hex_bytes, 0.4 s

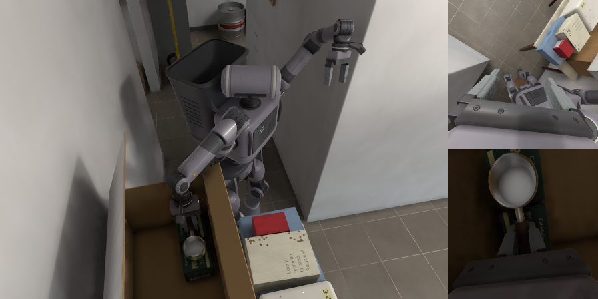R -159 972 534, 10 97 -21, -97 5 -22, 25. L 435 759 1080, -5 92 -38, -80 -27 -54, 94. Camera 2182, -3 73 68, 100 4 0

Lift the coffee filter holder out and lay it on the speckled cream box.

84E7FA7857FA837819FFF800800800800800800000
